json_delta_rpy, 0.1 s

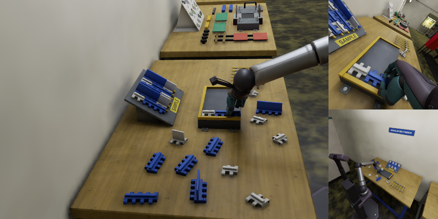R 580 122 49, 22 -3 -98, 1 -100 3, 1, tips 18 35 106, 19 57 108, 6 45 65, -10 43 57, -22 42 52. Base. Camera 528 1477 766, 20 -87 -45, -98 -18 -8

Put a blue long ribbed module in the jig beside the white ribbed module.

{"arm": {"grip": 0.06, "thumb": {"thumb_x": -0.2, "thumb_y": -2.4, "thumb_z": 0.9}, "index": {"index_x": -0.2, "index_y": 2.1, "index_z": 0.1}}}
